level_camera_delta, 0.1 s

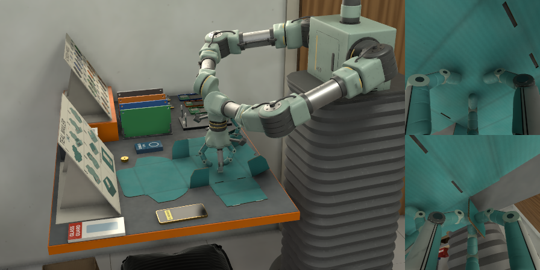R 81 836 1849, 37 92 11, 63 -33 71, 0, tips 0 -6 132, 10 6 132, -5 3 132. L 30 884 1713, -1 100 0, 11 0 -99, 43, tips 0 29 133, 25 -16 133, -26 -14 133. Base. Camera 887, -1 40 91, 100 3 0

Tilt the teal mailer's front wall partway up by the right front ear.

R477510495500500497506t500513489i481489483m518490482 L502513499499500499503t500501502i500500503m499497503 B500500500
